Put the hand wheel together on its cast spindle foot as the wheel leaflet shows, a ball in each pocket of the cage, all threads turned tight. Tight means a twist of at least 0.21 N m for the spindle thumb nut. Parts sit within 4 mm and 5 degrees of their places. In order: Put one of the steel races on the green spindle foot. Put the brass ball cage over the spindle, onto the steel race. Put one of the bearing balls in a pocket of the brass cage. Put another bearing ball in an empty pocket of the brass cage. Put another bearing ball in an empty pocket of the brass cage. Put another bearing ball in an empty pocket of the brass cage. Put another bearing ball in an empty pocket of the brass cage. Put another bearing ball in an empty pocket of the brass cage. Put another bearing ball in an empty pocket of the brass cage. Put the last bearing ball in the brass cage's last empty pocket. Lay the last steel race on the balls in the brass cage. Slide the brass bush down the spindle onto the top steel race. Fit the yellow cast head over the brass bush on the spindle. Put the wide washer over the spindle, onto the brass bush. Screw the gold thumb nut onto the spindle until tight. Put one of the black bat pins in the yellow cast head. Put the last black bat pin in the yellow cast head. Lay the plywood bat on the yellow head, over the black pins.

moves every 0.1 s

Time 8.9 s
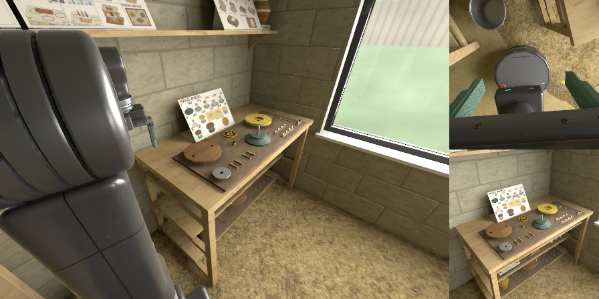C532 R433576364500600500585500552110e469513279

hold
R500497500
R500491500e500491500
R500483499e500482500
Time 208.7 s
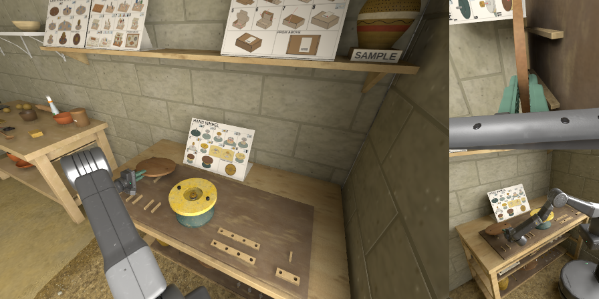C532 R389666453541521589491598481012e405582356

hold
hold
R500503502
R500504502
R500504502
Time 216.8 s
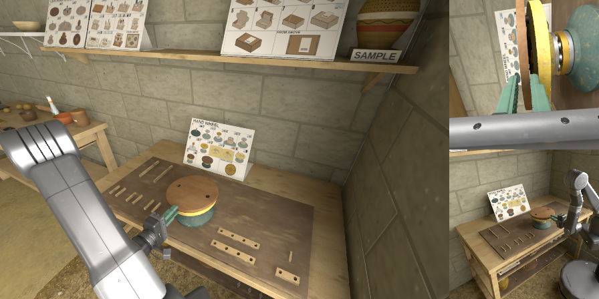C532 R453646373543505590498600495016e408552334

R501502502
R501503502500500500513
R500504502
R500504502500500500507
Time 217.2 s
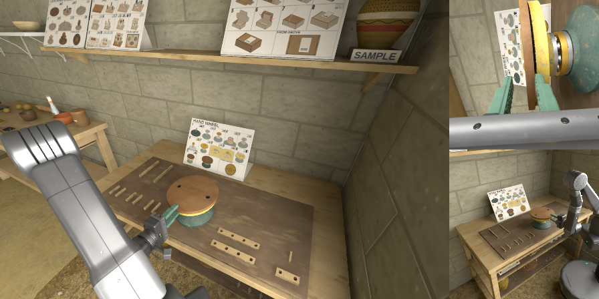C532 R453647373543505590498600495029e408553335

R500504501
R500503501500500500504
R500503502
R500503500500500500512
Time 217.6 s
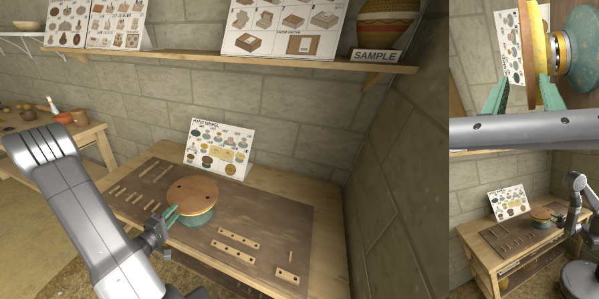C532 R453648374543505590498600496041e407554335

R497502493
R492500484500500500520
R489493478
R488485476499500500526
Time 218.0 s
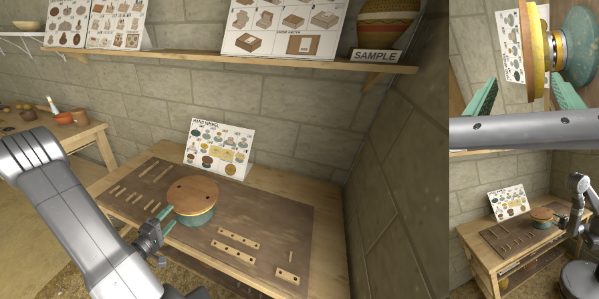C532 R450646367543505590498600496072e402553328

R489473477
R490465479500500500517
R493469483
R494479489
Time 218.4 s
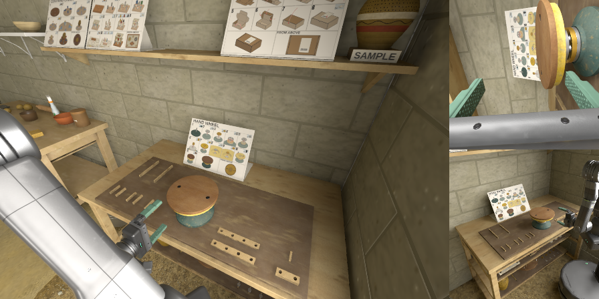C532 R446633357543505590498600495110e411537311

R497490497
R499498501
hold
hold
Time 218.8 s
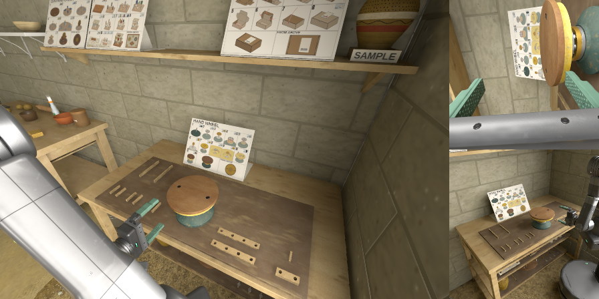C532 R445630356543505590498600495110e414534307

hold
hold
hold
hold
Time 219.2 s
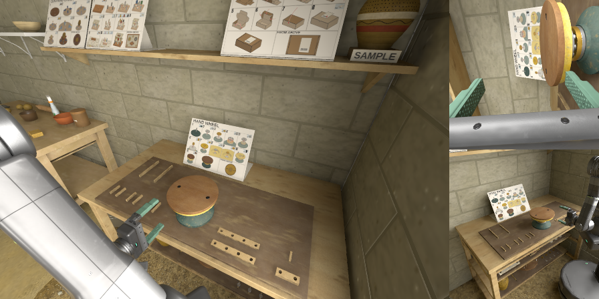C532 R445630356543505590498600496110e414534307

hold
hold
hold
hold
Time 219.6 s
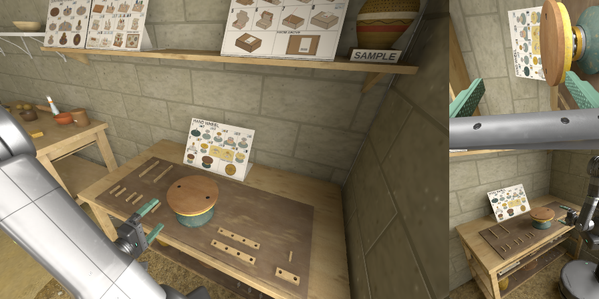C532 R445630356543505590498600496110e414534307

done
